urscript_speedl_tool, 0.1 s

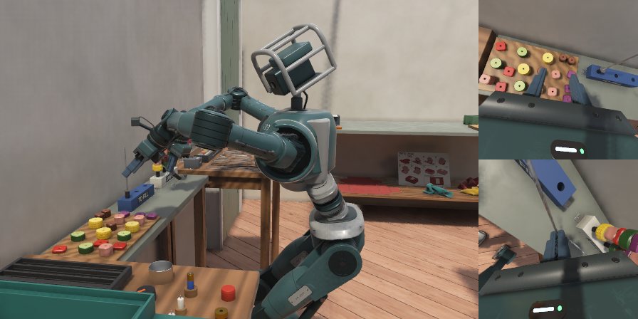R -274 381 1630, -35 93 12, -70 -34 63, 3. L -331 300 1257, -67 73 10, 15 1 99, 46. Base. Camera 1264, 0 21 98, 100 0 0

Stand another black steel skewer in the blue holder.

speedl(in_tool([0.147, -0.013, -0.025, -0.17, 0.64, 0.77]), a=5) # right
rq_move(255) # right
speedl(in_tool([0.000, 0.000, 0.000, 0.00, 0.00, 0.00]), a=5) # left
rq_move(149) # left
set_base([0.000, 0.000, 0.00])
